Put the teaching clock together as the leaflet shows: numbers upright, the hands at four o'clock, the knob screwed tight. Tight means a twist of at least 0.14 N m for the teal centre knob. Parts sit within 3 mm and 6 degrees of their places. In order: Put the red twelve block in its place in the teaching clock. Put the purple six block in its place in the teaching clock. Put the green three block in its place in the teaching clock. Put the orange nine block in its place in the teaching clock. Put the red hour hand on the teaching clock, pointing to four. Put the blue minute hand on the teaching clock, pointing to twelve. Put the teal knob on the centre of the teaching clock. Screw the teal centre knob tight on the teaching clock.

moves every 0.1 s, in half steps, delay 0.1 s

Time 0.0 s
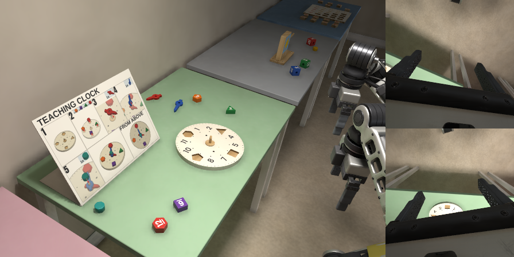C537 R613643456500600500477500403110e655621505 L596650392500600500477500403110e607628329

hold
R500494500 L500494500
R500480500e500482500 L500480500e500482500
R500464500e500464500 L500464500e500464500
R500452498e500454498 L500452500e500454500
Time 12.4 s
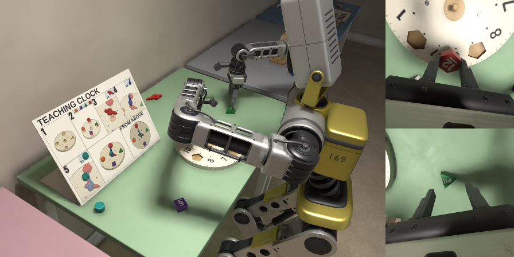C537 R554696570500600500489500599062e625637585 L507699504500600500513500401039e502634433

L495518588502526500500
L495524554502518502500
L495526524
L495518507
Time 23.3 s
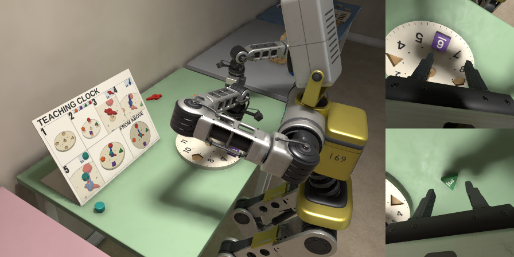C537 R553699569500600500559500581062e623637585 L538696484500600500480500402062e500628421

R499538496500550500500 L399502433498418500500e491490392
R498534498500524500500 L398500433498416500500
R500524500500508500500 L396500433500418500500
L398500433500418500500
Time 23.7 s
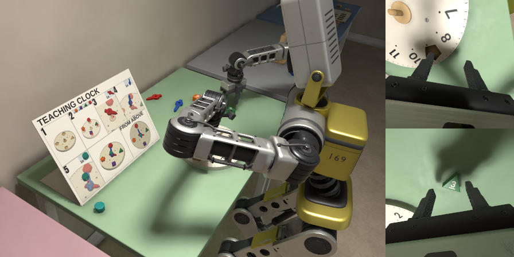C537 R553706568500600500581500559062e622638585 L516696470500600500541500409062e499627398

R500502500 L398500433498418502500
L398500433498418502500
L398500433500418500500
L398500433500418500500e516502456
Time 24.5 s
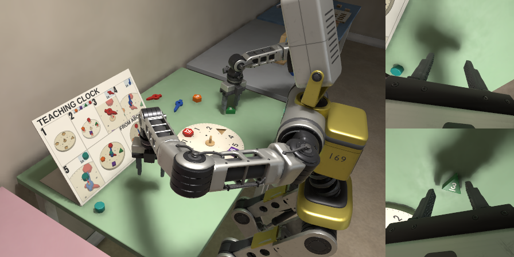C537 R553707568500600500581500559062e622638585 L471696440501600500599499512062e504630378

L399500435500420502500
L403500438498422502500
L414500445498432502500
L431500457500444502500
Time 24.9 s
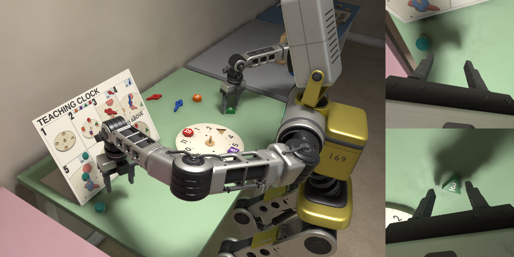C537 R553707568500600500581500559062e622638585 L449696426501600500575500566062e503632380

L449500470500460502500
L466500482500476500500
L483500492500486500500
L494500497
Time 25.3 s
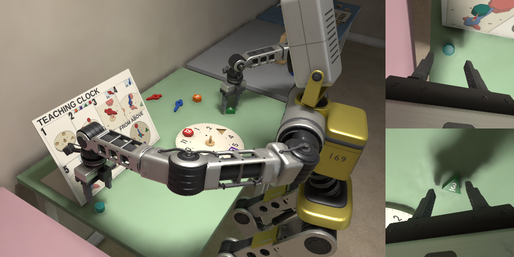C537 R553707568500600500581500559062e622638585 L439696420501600500554499584062e501634385

L498500500
hold
hold
R502510500
R502520500
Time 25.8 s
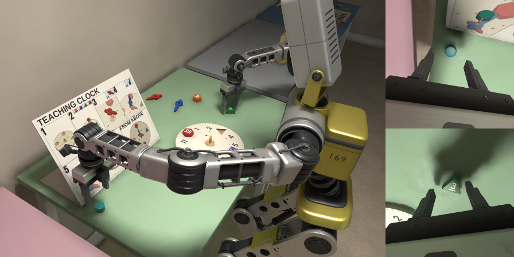C537 R553707568500600500581500559062e622638585 L439696420500600500553500585062e501634385

R502522502
R500518500
R500512500
hold
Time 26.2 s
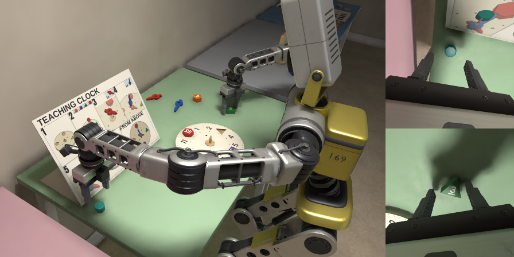C537 R553711568500600500581500559062e621639585 L439696420500600500553500585062e501634385

hold
R500500500500500500471
hold
hold
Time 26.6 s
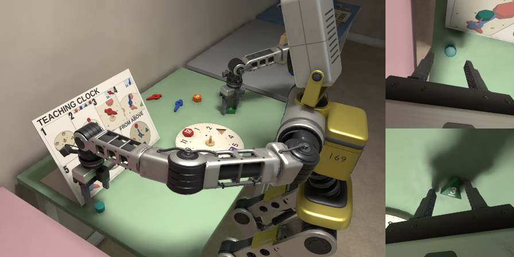C537 R553711568500600500581500559044e621639585 L439696420500600500553500585062e501634385

hold
R500494500
R500476500500500500494
R500454500
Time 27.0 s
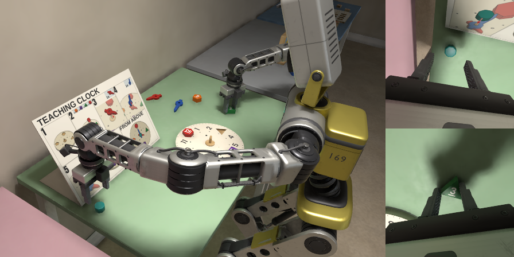C537 R553710568500600500581500559038e621639585 L439696420500600500553500585062e501634385

R500446500
R502452500
R500472500
R500490500
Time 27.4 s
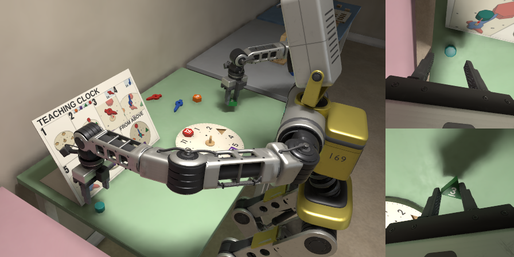C537 R553700568499600500581500559038e623638585 L439696420500600500553500585062e501634385

hold
hold
R496502487500494500500
R491502473500484500500
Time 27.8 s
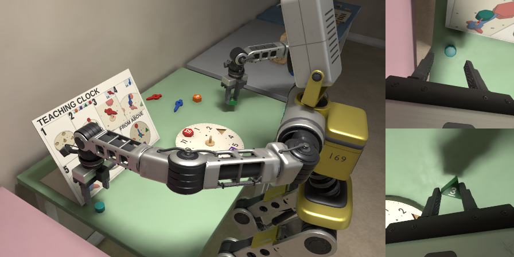C537 R553699568500600500581500559038e623638585 L439696420500600500553500585062e501634385

R484500448500468500500
R479498425500452500500
R473500406500440500500e422470498
R471500394500432500500
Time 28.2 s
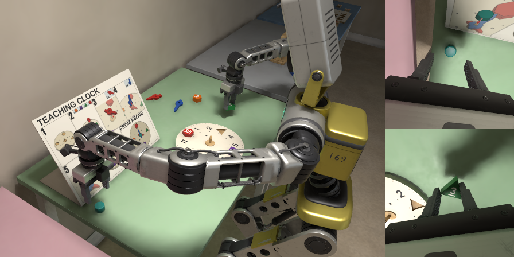C537 R548700552500600500555500583038e611633586 L439696420500600500553500585062e501634385

R469500391498432500500
R472502398498436500500
R476512416498446500500
R482520437498460500500
